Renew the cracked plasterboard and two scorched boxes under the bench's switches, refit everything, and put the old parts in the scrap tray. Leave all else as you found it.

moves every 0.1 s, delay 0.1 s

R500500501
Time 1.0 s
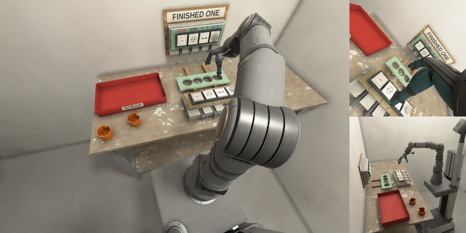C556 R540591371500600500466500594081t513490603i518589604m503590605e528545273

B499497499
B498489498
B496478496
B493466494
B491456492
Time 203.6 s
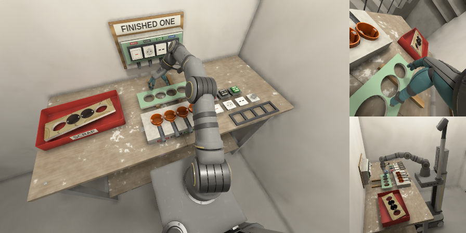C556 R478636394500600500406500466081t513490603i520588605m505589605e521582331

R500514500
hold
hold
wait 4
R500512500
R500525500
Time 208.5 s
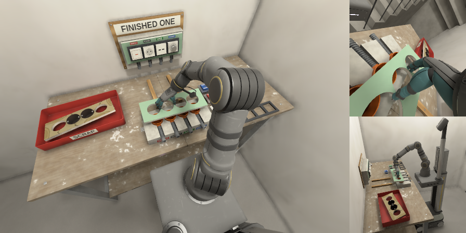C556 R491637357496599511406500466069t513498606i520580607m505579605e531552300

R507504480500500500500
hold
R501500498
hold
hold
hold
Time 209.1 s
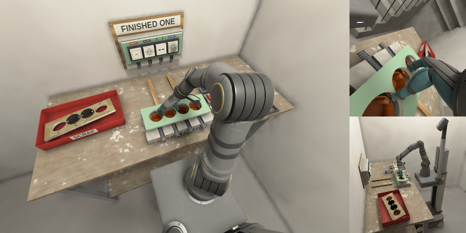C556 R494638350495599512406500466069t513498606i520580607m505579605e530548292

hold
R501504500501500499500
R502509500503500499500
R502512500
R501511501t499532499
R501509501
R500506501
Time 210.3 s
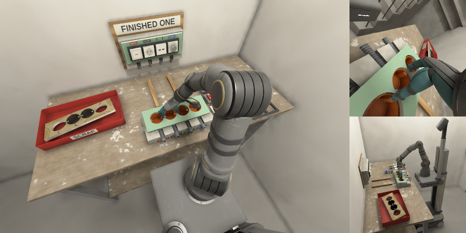C556 R494643351496599514406501466069t513498605i520580607m506579605e531550295

hold
hold
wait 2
Rt499516502i500494501m500490500
Rt499500500i500499500m500499500
Rt500499500i500501500m500501500
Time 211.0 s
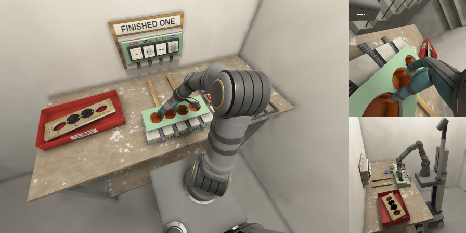C556 R493643352496599514406501466070t513497605i520580607m506579605e531550296

Rt500499500i500502500m500502500
Rt500499500i500503500m500503500
Rt500498499m500503500
Rt500499500i500502500m500503500
R500498501t500499500m500503500
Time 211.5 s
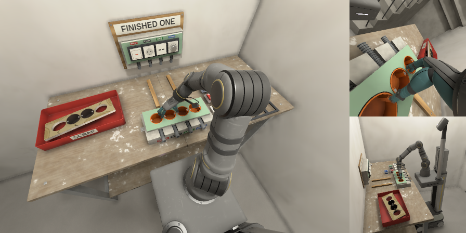C556 R493643352496599514406501466075t513495605i520582607m506582605e531550295

R503488504500501500500m500503500
R507478509500504500500t500498500i500502500m500504500
R518479523499513500500t500498499i500503499
R528487536498523501500t500498499
R537496548497530502500t500499500
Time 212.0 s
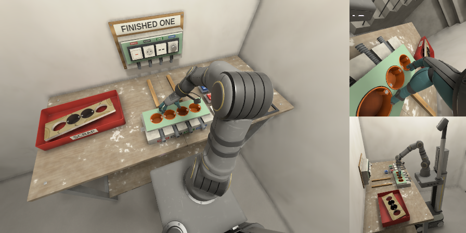C556 R496637356497599514404501473081t513492604i520584606m506587605e531549294

R541499552497533502500t500499500i500503499
R542500553497533502500
R542500553497533502500
R543500554497534502500
R543500554498534502500
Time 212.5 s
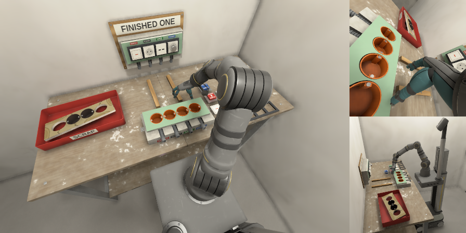C556 R513637377500600509402498520081t513491604i520585606m506588605e536553301

R542500554498534501500
R542499554498533501500
R541500554498533501500
R542500554498533502500
R541500554498533502500
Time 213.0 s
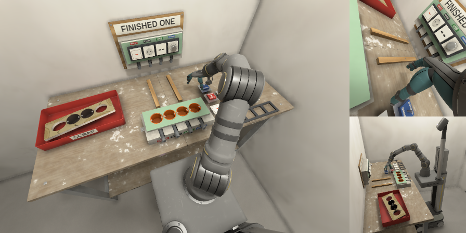C556 R531637400501600505423498564081t513491604i520585606m506588605e540560311

R541500552498533501500
R536499546498532501500
R529500538498530501500
R523501530499522501500
R517502524
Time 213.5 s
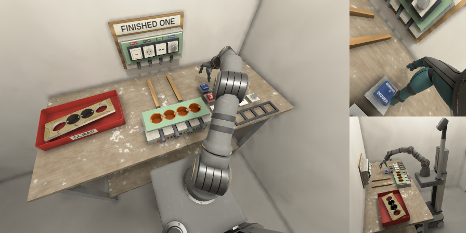C556 R546637418500600501456500590081t513491604i520585606m506588605e540571322

R511502515
hold
R501500502
hold
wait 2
B495494500
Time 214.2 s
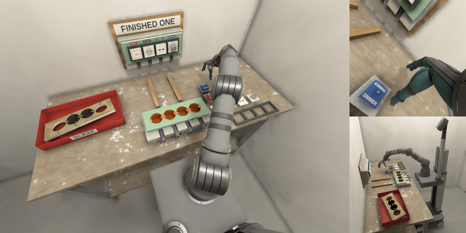C556 R550638424500600500465500594081t513491604i520585606m506588605e540577326

B486484500
B475472500
B466463500
B460456500
B457452500
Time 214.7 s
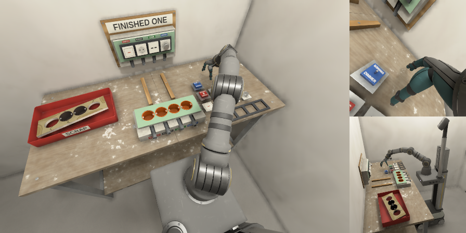C556 R550638424500600500465500594081t513491604i520585606m506588605e538577327

B457452500
B459456500
B465462500
B474471500
B484482500
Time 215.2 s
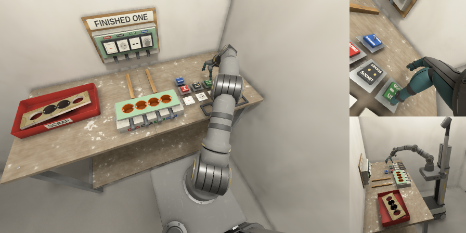C556 R550637424500600501465499594081t513491604i520585606m506588605e538577328

hold
hold
hold
hold
hold
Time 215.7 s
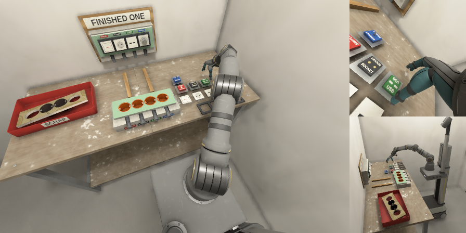C556 R550638424500600500465500594081t513491604i520585606m506588605e541577326

hold
hold
R500509500t500504501i500498500m499496500
R500517501500501500500t500510501i500492500m499490500
R501522501t500512501i500492500m500488500
R501520501t500510500i500494499m500490500
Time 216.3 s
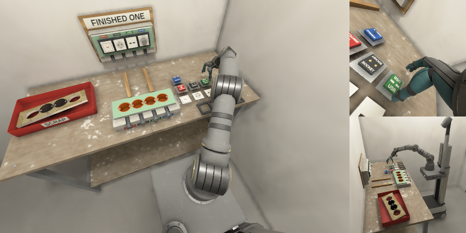C556 R550640424500600500465500594074t513496605i520581607m505583605e540577327

R501512500t499502499i500501499m500495500
Rt499502499i500499499m500497500
R500501500t500499500i500501500m500500499
Rt500509500i500496500m500495499
Rt500501500i500498500m500499500
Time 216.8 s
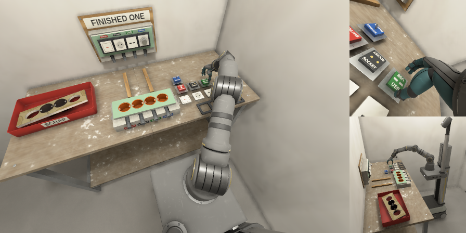C556 R550645424500600500466500594058t513504605i520576606m505573605e541579328

Rt500509500i500496500m500496500
Rt500497500i500499500m500502501
Rt500497500
hold
Rm500501500
hold
R500501499
R499508499
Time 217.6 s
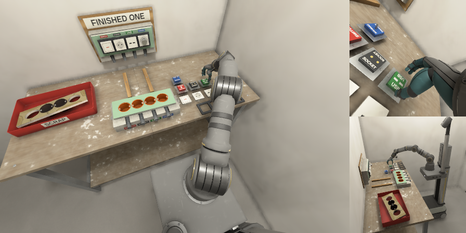C556 R550645424500600500466500594055t512506605i520573606m505573606e541579328

R499515498
R499519498
R500517499
R500510500
hold
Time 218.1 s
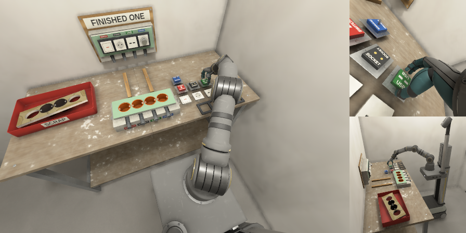C556 R550651424500600500466500594055t512506605i520573606m505573606e541580328

hold
hold
Rt500502500i500498500m500497500
Rt500504500i500496500m500495500
Rt500504500i500496500m500495500
Rt500504500i500496500m500495500
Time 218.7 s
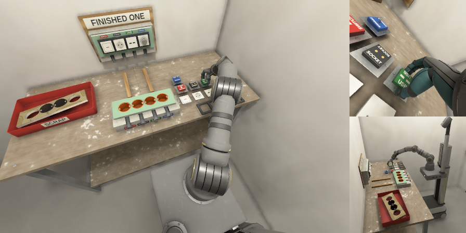C556 R550652424500600500466500594050t513508605i520570606m505570606e542581328

Rt500504500i500496500m500495500
Rt500504500i500495500m500494500
Rt500504500i500495500m500494500
Rt500499500i500494500m500500499
Rt500508499i500497499m500496498
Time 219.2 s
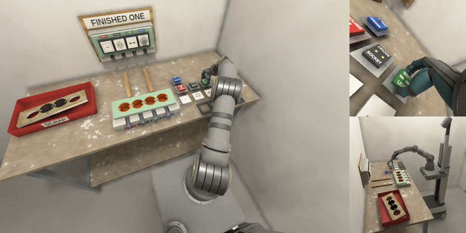C556 R550652424500600500466500594041t513511605i520565606m505564606e542581328

Rt502523495i499491498m500490496
Rt503536489i498485496m499484495
Rt504538487i498482495m499482494
Rt503538487i498480495m499480494
Rt503537487
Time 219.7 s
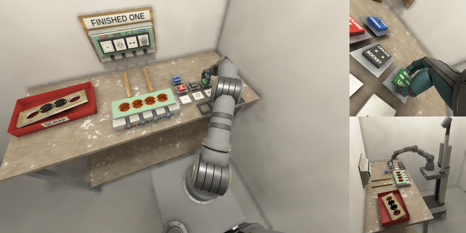C556 R550652424500600500466500594038t513513604i519564605m505563605e542581328

Ri499480495
Rm500481493
hold
hold
R499484500
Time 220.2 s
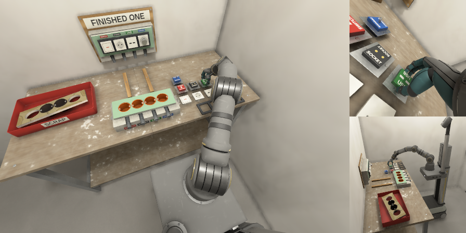C556 R550652424500600500466500594038t513513605i520563605m505563605e542581328

R497467499
R489450494
R479445488
R465452480
R454463474
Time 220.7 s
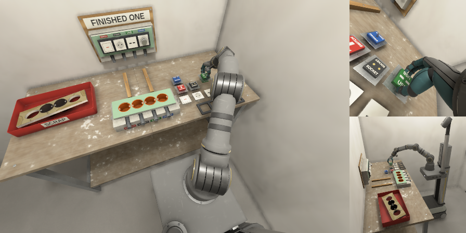C556 R547639422500600501466499594038t513513605i520563605m505563605e539574325

R446478469
R442488467
R440495467
R440498467
R440500466
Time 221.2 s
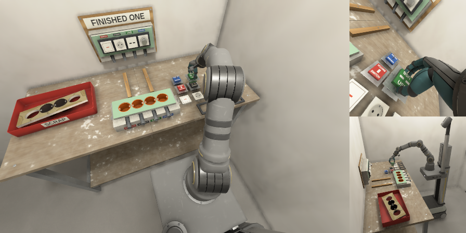C556 R523629409500600501466499594038t513513605i520563605m505563605e529559312

R440500466
R440500466
R440499467
R440500467
R440499467
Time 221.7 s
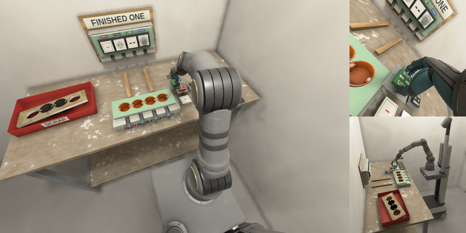C556 R498629394500600501466499594038t513513605i520563605m505563605e521552300

R440500467499499500500
R441499467
R443501468
R448503471
R462510479
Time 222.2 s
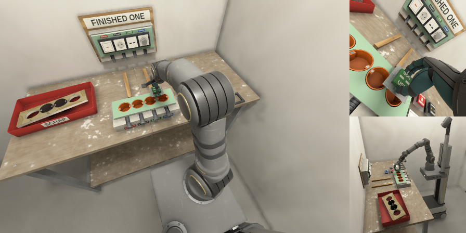C556 R475629382500600500465500594038t513513605i520563605m505563605e514550292

R478516488
R492515496
hold
hold
hold
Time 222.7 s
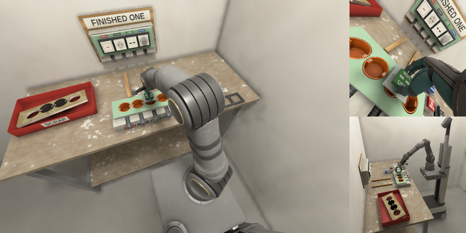C556 R465634376500600500465500594038t513513605i520563605m505563605e510551291

R501499500
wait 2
R502502501
R503505502500501501500
R503510502
R502512501
R500514501
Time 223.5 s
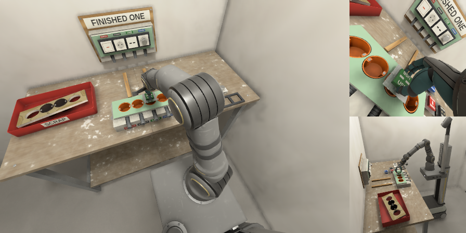C556 R466635376499600500466500594038t513513605i520563605m505563605e510551292

R500514500
R500512500
R501509500
hold
hold
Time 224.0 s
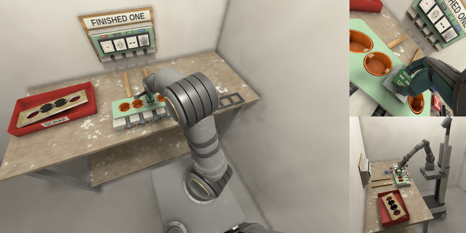C556 R466641376499600500466500594038t513513605i520563605m505563605e508552294

hold
R501500500
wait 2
R501502500
R501505500
R501508500
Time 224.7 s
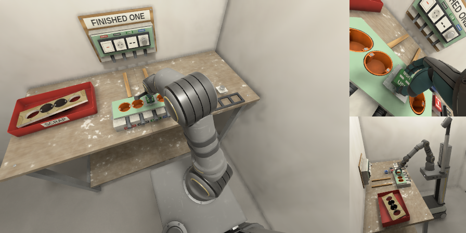C556 R466642376499600500466500594038t513513605i520563605m505563605e508552294

R501510500
R501512500
R501513500
R501514499
R501514499
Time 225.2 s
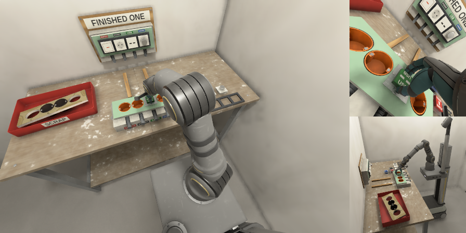C556 R465643377499600501466499594038t513513604i520563605m505563605e507553295

hold
R501515499
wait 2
R501511499t503530492i498486497m500486496
R501508499t501510499i499495499m500495499
R501504499t500499500i500501500m499500500
R501501499t500499500m500501500
R501500499t500498500i500501500m500501500
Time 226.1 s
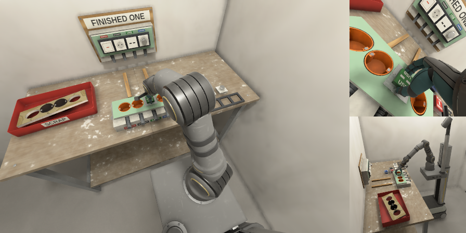C556 R465643377499600500466499594040t513512604i520564605m505564605e507553295

R502497500t500497500i500502500m500501500
R504485502t500494500i500505500m500505500
R509473505t500493500i500510500m500510500
R524470515t500496500i500507500
R541478524i500503500m500503500
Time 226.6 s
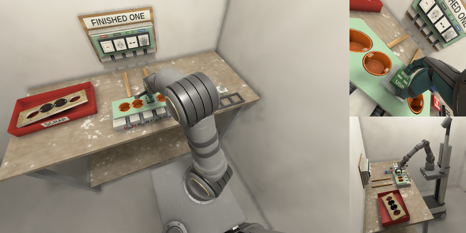C556 R466639377499600500466500594052t512506604i520571605m505570605e509552293

R554489532t500501500i500499500
R558496535
R559499535
R558500535
R558500535
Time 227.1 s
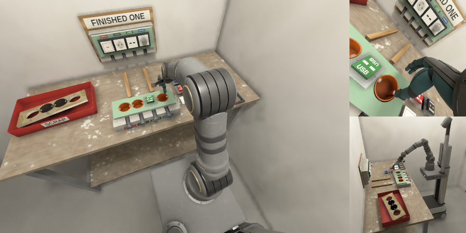C556 R486633389499600500466500594056t512505604i520573605m505574605e518551298

R559500535500500499500
R559500535
R559501534
R558502534
R557506533501501500500
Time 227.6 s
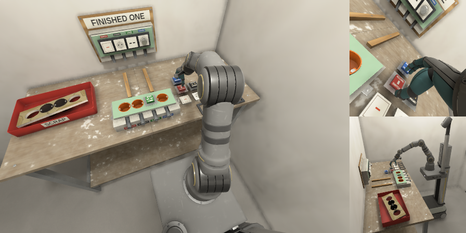C556 R508633402500600499466500594055t512505604i520573605m505574605e526556308

R550516530
R541526524
R526531516
R512529508
R503519502
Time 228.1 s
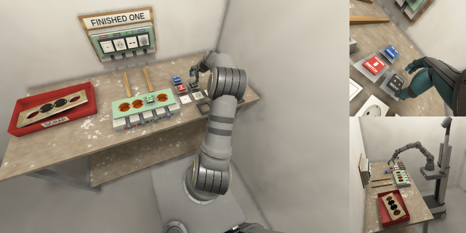C556 R530641415500600500467500594055t512505604i520573605m505574605e535565318

R500509500
hold
hold
hold
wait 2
R498507502500499500500
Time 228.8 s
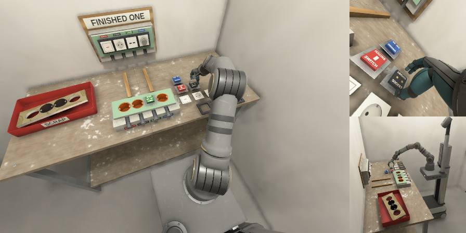C556 R531645415500600500467500594055t512505604i520573605m505574605e536567320

R497514504500498500500
R497518504499497500500
R498516503
R499511501
hold
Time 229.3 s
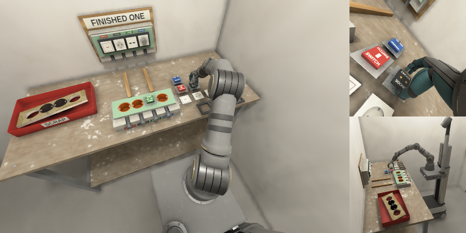C556 R530650416500600500465500594055t512505604i520573605m505574605e537570322

hold
hold
Rt500503500i500497500m500497500
Rt500506500i500495500m500495500
Ri500495500m500495500
Rt500505500i500495500m500495500
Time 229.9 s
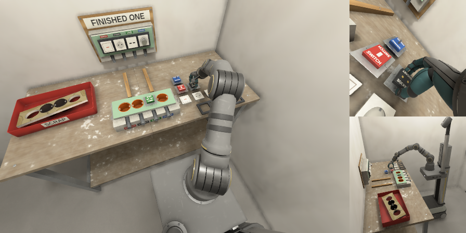C556 R530652417500600499464500593051t512508604i520571605m505571605e537571323

Rt500504500i500495500m500495500
Rt500504500i500495500m500495500
Rt500499500i500499500m500501500
Rt501514498i499494499m500495499
Rt502528493i499488498m500488497
Rt504538487i498482496m500482494
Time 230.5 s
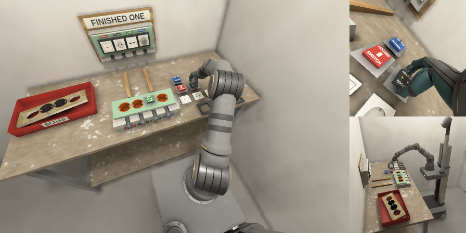C556 R530652417500600500464500593041t512512604i520565605m505566605e537571323

Rt504535488
Rt504536487i498479495m499480494
hold
Rm499481494
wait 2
R500484500
R498467499
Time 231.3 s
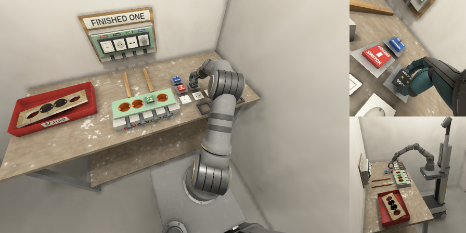C556 R530652417500600500464500593038t513514604i520564605m505564605e537571323

R491451495
R481446489
R467453481
R456463475500501500500
R448478470
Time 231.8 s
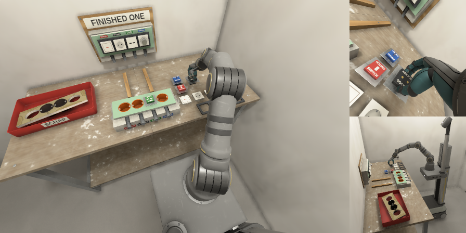C556 R527637414500600500464500593038t513514604i520564605m506564605e532563316

R444487468
R443495467
R442498467
R442499467500501500500
R442500467
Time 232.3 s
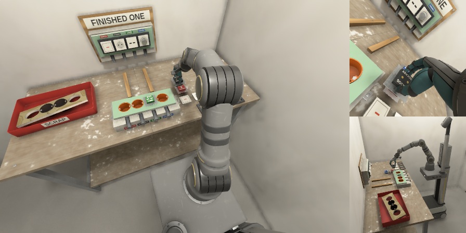C556 R502629401500600500465500594038t513514604i520564605m506564605e523554304

R442500467
R442500467
R442499467
R442499467
R442499468
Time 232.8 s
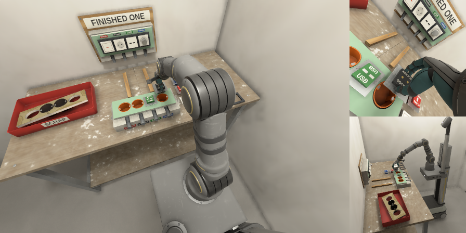C556 R478629387500600500466500594038t513514604i520564605m506564605e515551296

R443500468
R445501469499501500500
R450504472
R465510480
R480517489500500501500
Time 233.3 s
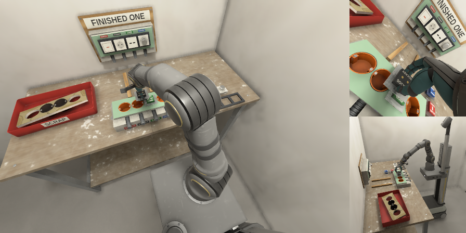C556 R454629373501600500467500594038t513514604i520564605m506564605e507551291

R494514496
R499508499
hold
hold
hold
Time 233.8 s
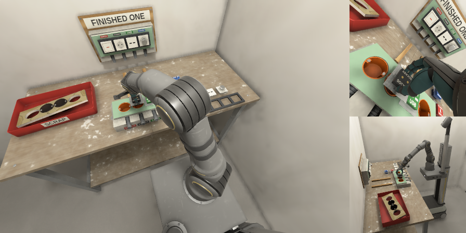C556 R449634370500600500467500594038t513514604i520564605m506564605e504553291

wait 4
R501500501
hold
hold
R501502501
R501505501
R502509501
R501512501
R501514501
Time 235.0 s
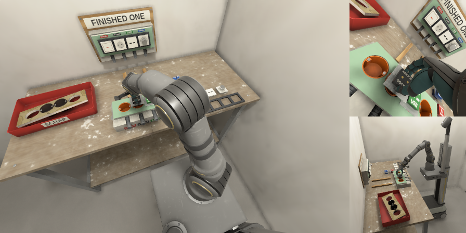C556 R449636370500600500467500594038t513514604i520564605m506564605e504553291

R501514501
R501512500
R501509500
hold
hold
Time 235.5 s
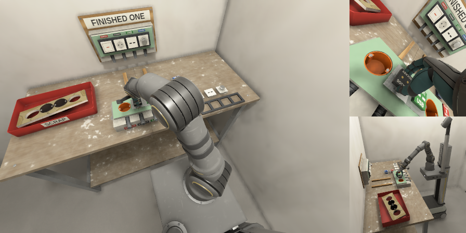C556 R449641370500600500467500594038t513514604i520564605m506564605e501554293

R501500501
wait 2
R501501501
R501504501
R501507501
R501509501t503538486i499481495
